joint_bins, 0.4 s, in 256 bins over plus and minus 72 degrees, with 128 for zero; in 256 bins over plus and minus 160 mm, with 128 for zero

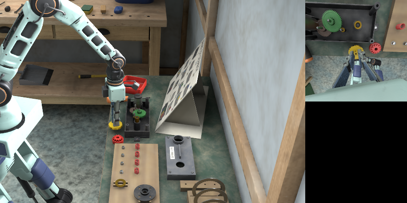R joints -26 27 8 117 -6 37 8, 385 229 51, -2 -1 -100, 51 -86 0, 15. Torso joints 367. Base. Camera 799 -1054 1051, -16 81 -56, 98 22 3

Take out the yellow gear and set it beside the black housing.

127 132 127 129 127 123 129 54 128 128 128 128
